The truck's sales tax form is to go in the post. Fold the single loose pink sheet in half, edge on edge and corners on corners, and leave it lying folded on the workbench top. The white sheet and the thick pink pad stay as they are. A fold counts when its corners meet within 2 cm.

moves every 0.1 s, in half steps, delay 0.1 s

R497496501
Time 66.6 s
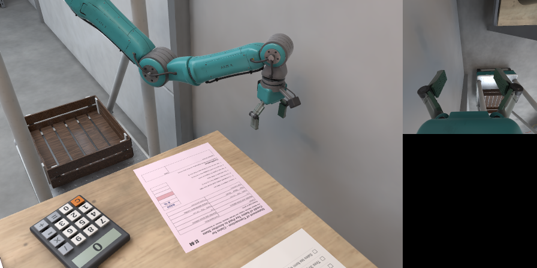C537 R550666479500600500416500445096

R495484498495498496500
R491466492488496493495
R484448482481496489500
R480434476474492484490
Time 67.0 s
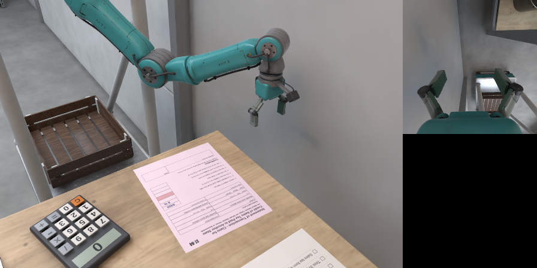C537 R549661478504600494417500444096

R477426472472490483500
R473428471472488485483
R471436467471486487500
R467446466470484489490
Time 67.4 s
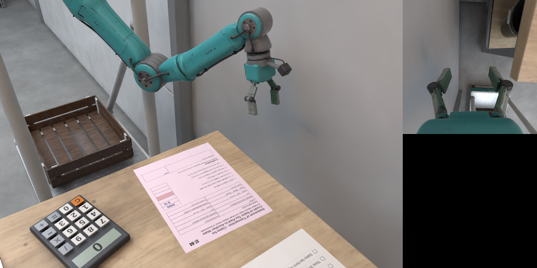C537 R543644470519594472423496436079

R465462461472480494500
R458478456475478498483
R455488454476476500500
R455494454476474505480
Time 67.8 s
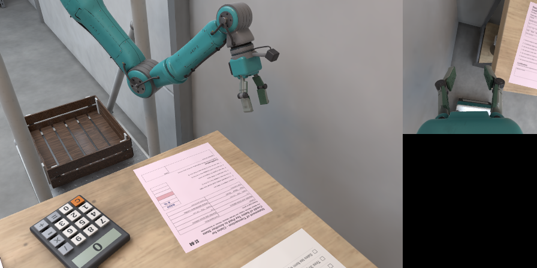C537 R536639462527587459433487427054

R457494455477474507500
R458496456481474509480
R458496456480474511500
R458496457479474513482
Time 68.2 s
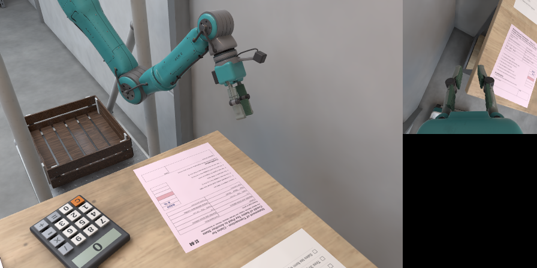C537 R527638451532582452451471418027

R457494459481474513500
R458496457483476514489
R459496458481476513500
R459496458480474515493
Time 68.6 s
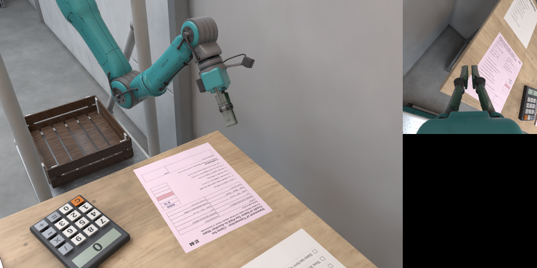C537 R517638440534577446474452416006

R459496458480476515500
R459496458480476515500
R458498457480476515500
R458500457478478515500
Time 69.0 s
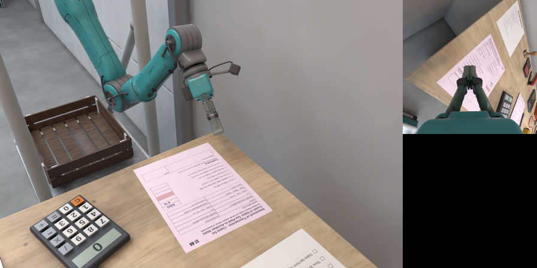C537 R509638432536573442494440421000

R458506457478478515500
R458514457478478516500
R458524457478480516500
R458532457478480516500
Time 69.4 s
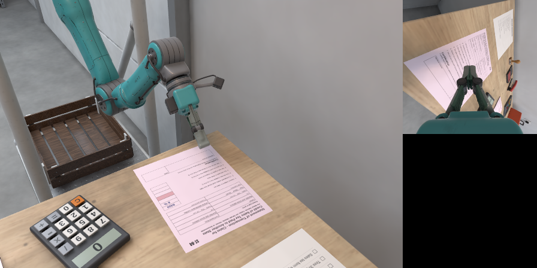C537 R499641420538567436517427434000

R461528463478482515500
R469524471484486511500
R481514483490492507500
hold
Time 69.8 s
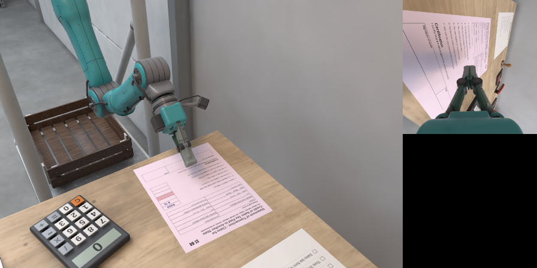C537 R492647413539562432531422446000

hold
hold
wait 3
R497494501
hold
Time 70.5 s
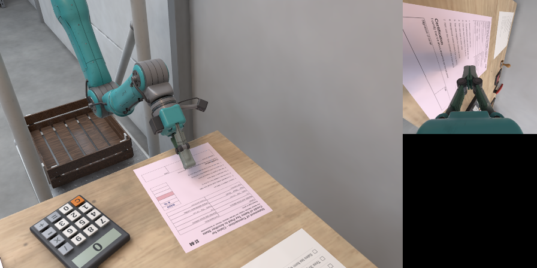C537 R492647413539562432531421446000

R499496502
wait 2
R498510499
R499522497
R502526496
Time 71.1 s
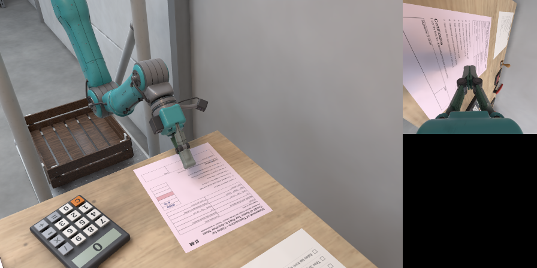C537 R492648413539562432531422446000

R501526498
R498524499
R497520503
R493510512
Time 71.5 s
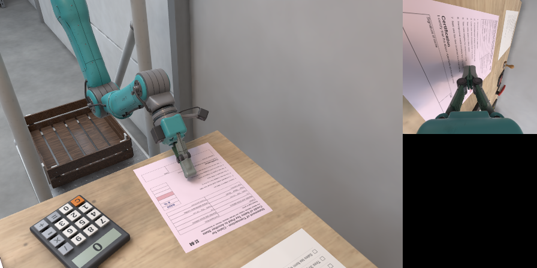C537 R492654412539562432531422446000

R486504522500498500500
R474504539500496500500
R466504553502496501500
R462504557502496501500
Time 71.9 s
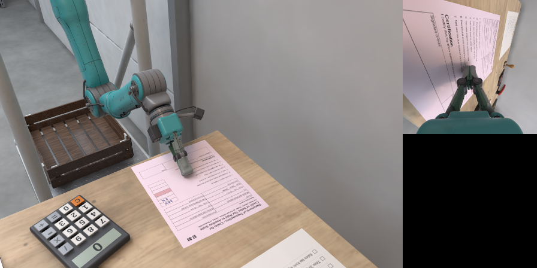C537 R488655419541561432531421448000

R462504557502494501500
R468504547
R478504534502496501500
R489504519
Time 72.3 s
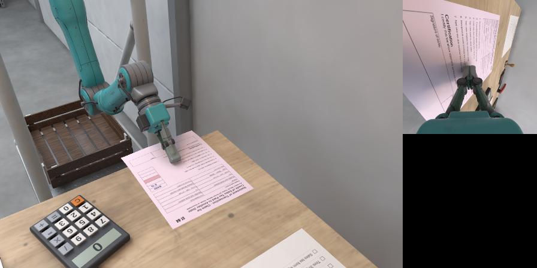C537 R481655429543561433533421449000

hold
R498504504
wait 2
R498492504
R495478507500500500500
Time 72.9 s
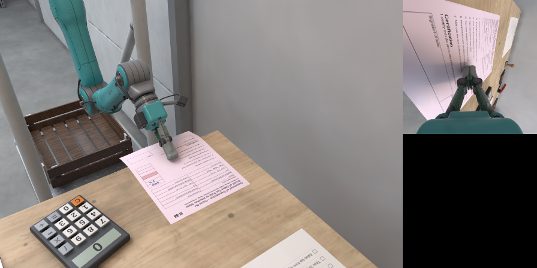C537 R481655430544561434533421449000

R485474524490500493500
R472480544481500489510
R465486555478500486508
R464490556475500482516
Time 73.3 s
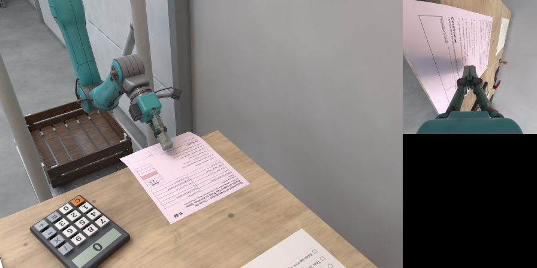C537 R476650437547552429529415456000

R462494557475500482500
R462498557474500484520
R465504555474500484500
R469510550473500482533
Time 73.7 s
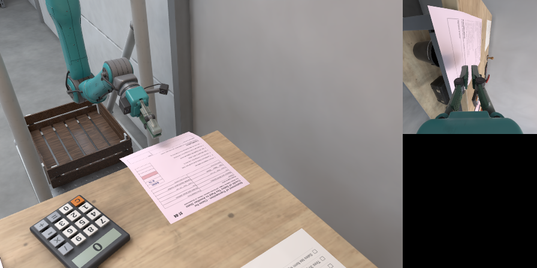C537 R468650449552532421518405473011

R478518536473500482500
R486530522474500484507
R491542511478500486500
R495546507481500487500
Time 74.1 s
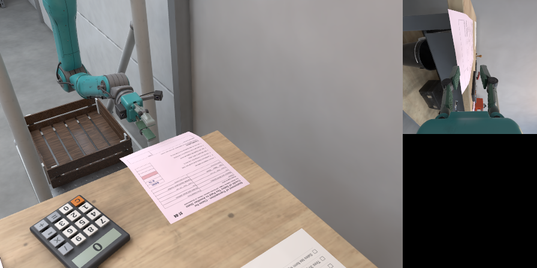C537 R464657456555507417504400494043

R498530504
R499510502496500498500
hold
hold
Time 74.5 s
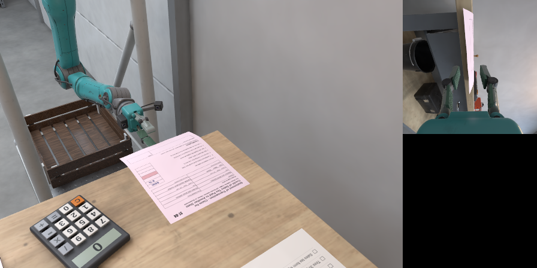C537 R464661456555502416501400499043

R514496482
R527494464500500500493
R532490453
R532488451500500500476
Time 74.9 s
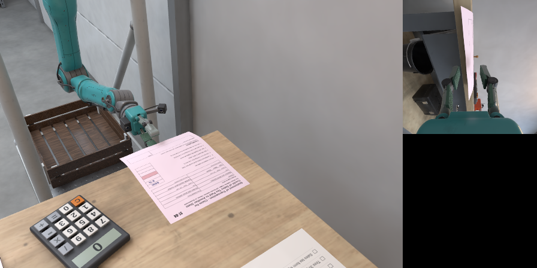C537 R468661451555502416501400499043

R528486456
R521486468
R511490485
hold
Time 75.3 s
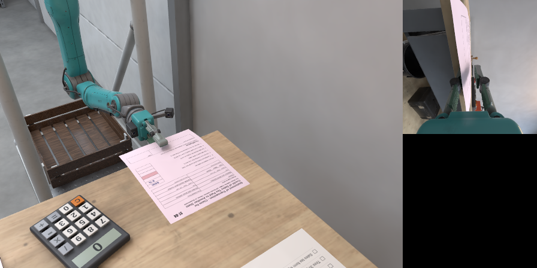C537 R474658442555502416501400499019

hold
R497498501500500500480
hold
hold
hold
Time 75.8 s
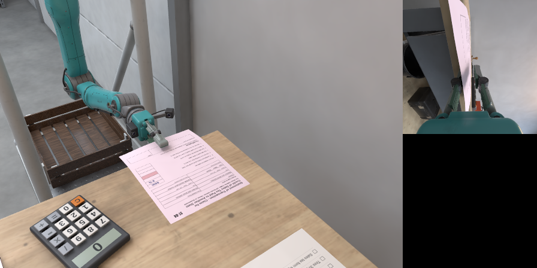C537 R474658442555502416501400499010

hold
hold
R500494500
R502480496504500502500
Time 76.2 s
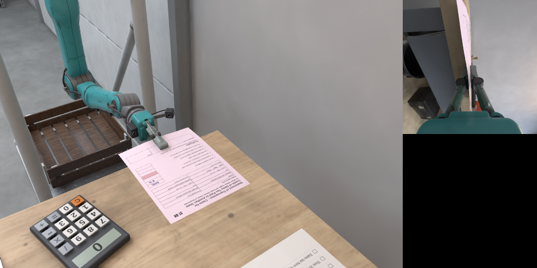C537 R474658442555502416501400499001

R505460493508500506500
R508434486516500509500
R513414480520500513500
R518406475522500514500
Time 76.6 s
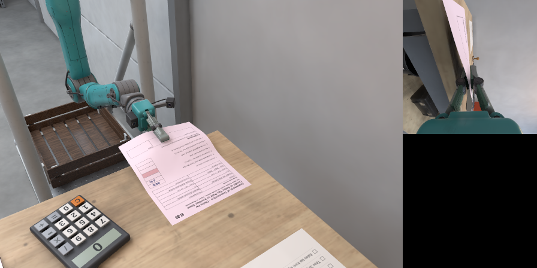C537 R476645438554514417508401488001

R519408471522500514500
R522410466522500514500
R523414462522500514500
R525416458522500514500
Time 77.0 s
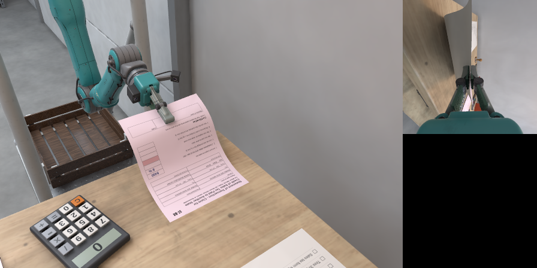C537 R481625431552533421518406472001

R526418457522500514500
R529418454522500514500
R529424454522500514500
R526436461519500513500
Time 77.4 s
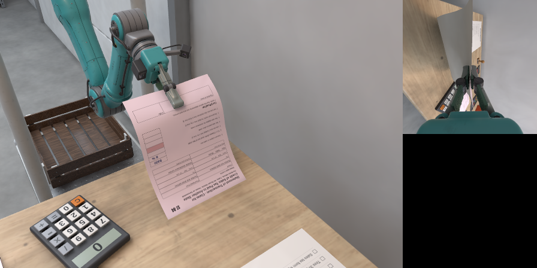C537 R487610421548549427527413459001

R520450469513500510500
R510472482
hold
hold
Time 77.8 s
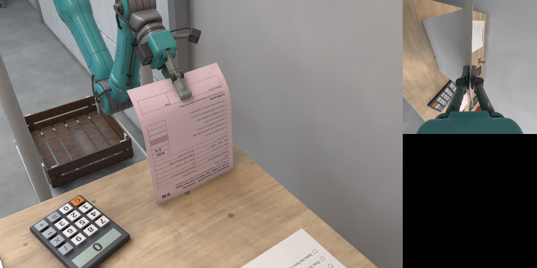C537 R491601416545557431532418452001

hold
hold
hold
hold
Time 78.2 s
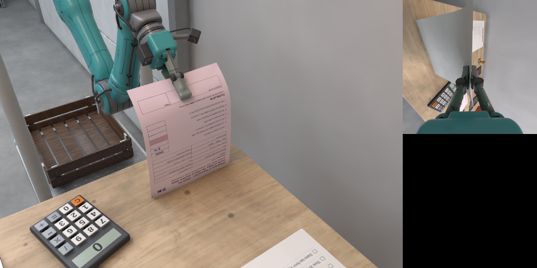C537 R491602416545557431532418452001

hold
R501498498
R512500483
R522506464
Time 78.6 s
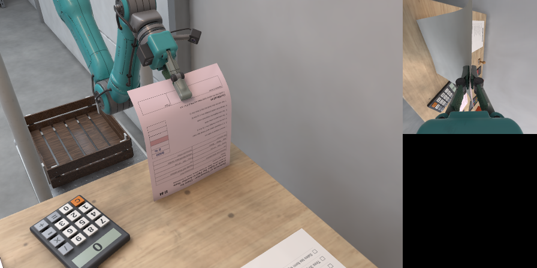C537 R491602415545557431531418452001

R531522450497500497500
R535540445495500496500
R529558454493500497500
R521572468493500497500
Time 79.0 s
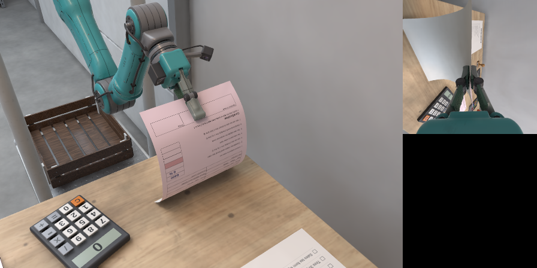C537 R499609404546555430530416454001

R513580481493500495500
R506584492493500495500
R498588499
R496584505
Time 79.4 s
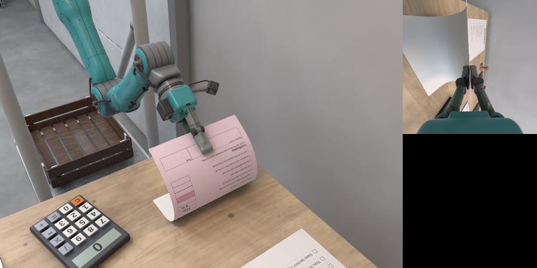C537 R501627399547551428528414458001

R494568508
R494548508
R495524507
R498506504
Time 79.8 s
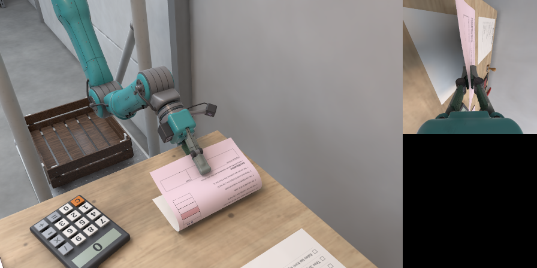C537 R500641401547550428528414458001

hold
hold
R497510503502500501500
R497524503504500502500
R497530503504500502500
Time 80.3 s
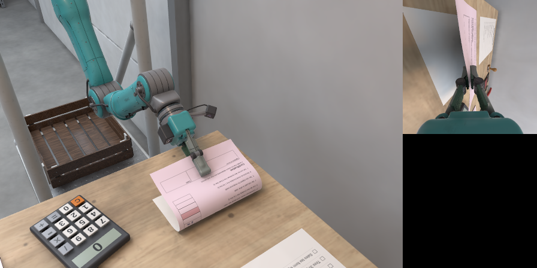C537 R500644401547551428528414457001

R496530505504500502500
R496528505503500503500
R497522503503500503514
R497512503
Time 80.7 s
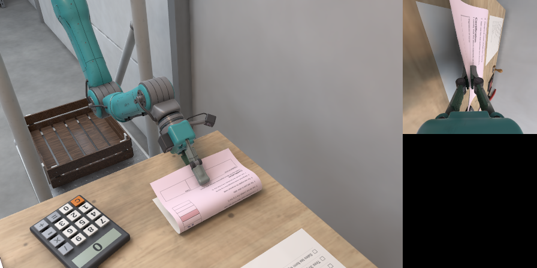C537 R500650401546553429529416455001

hold
hold
hold
hold
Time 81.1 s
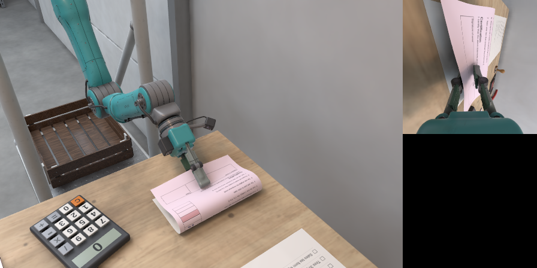C537 R500652402546554430530416455015

R499496502502500501503
R499496502512500507500
R499496502522500514504
R497496501528500517500
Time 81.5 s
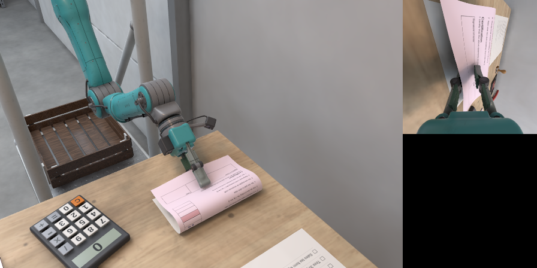C537 R500652402544560433533420449020

R497494503531500520505
R496494505531500520500
R498494505531500520508
R496496505527500518500
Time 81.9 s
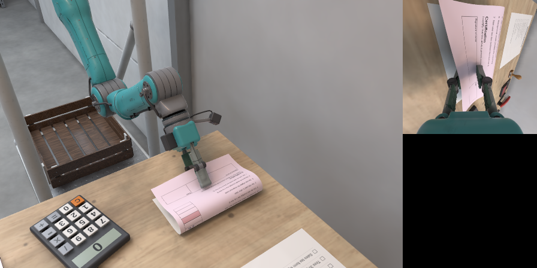C537 R499651402533579449543439434030

R495496507524500515509
R495496507522500514500
R495496507520500513509
R495498507518500510500
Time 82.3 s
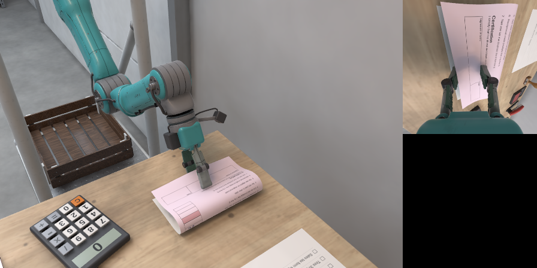C537 R499651403524590463549456425044

R494500508514500508509
R494502508513500510500
R497500507514500508503
R496500505512500507500
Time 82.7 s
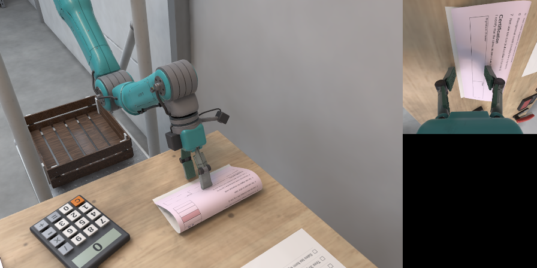C537 R498652404517595474552469420061

R496500505510500507500
hold
R499498502502500501500
hold
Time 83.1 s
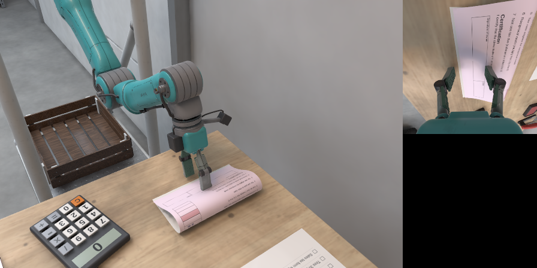C537 R497652405513597481553477418063

R497498501
hold
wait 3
R500498500
hold
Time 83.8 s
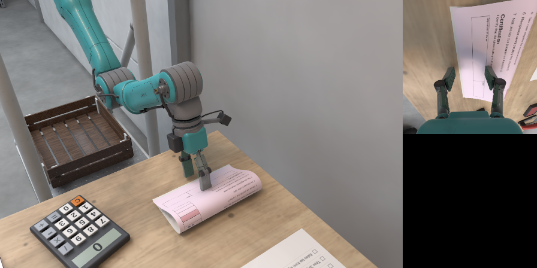C537 R497652405513597481553477418063

R497498501
hold
R499496502502500501488
hold
R500494500503500503476
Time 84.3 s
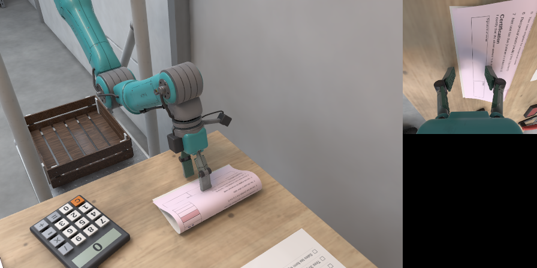C537 R497652405512598482553478418063

R502492496505500504500
R503490493504500502466
R503492493504500502500
R505494493
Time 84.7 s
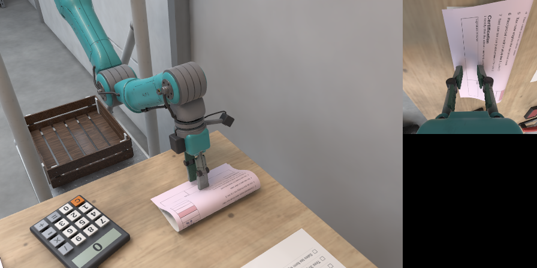C537 R498651403510598485554482418028

R505498493
R502504495
R501510498
R499514502
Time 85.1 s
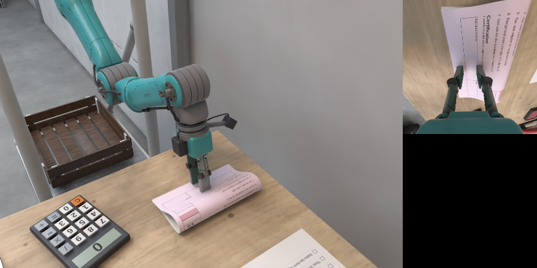C537 R499652402510598485554483418028

R498514504
R500508500502500501512
R502504495504500502500
R507506488505500504531
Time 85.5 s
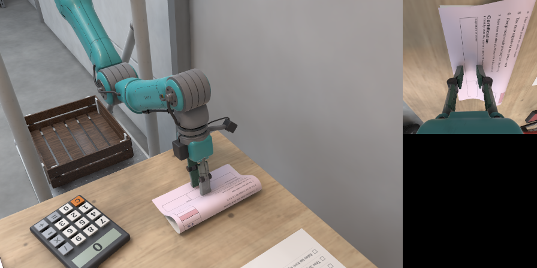C537 R499654402509599487554484417030

R510508482507500505500
R513512481508500506537
R511512481509500504500
R510514482507500503524
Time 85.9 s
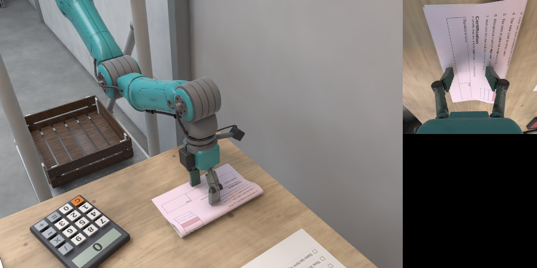C537 R502656398505600493555491417077

R509514484505500504500
R507510490
R503502497500500500497
R500492500497500497500
